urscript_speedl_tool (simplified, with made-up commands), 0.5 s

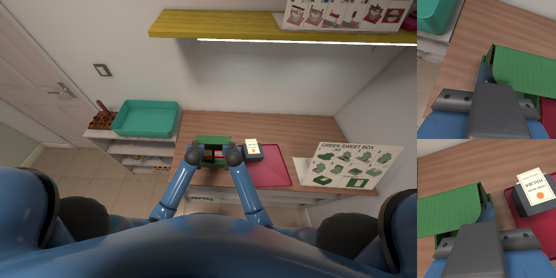R 127 715 421, 7 71 70, 99 1 -12, 2. L -70 714 430, -1 70 71, 100 -1 2, 2. Base. Camera 1735, 0 83 55, 100 0 0

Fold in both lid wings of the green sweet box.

right: speedl(in_tool([-0.055, 0.006, -0.001, 0.03, 0.51, -0.02]), a=5)
right: rq_move(246)
left: speedl(in_tool([-0.056, -0.005, 0.000, -0.03, 0.49, 0.00]), a=5)
left: rq_move(246)
set_base([0.000, 0.000, 0.000])
